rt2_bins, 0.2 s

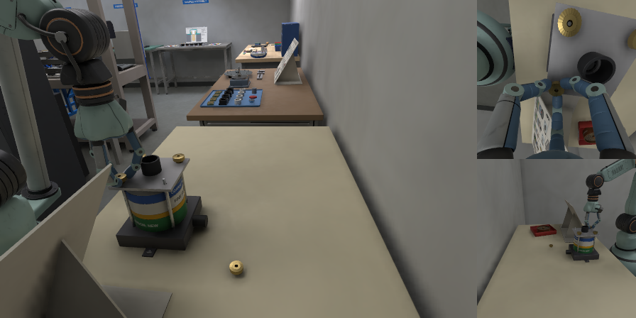R 242 15 166, 0 0 -100, 89 -45 -1, 19, tips 0 -17 145, 16 6 145, -15 11 145. Base. Camera 500 -430 431, -4 88 -47, 100 2 -5

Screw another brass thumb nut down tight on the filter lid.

0 128 128 127 127 129 39 248 128 128 128 128 128 128 128 128 128 128 128 128
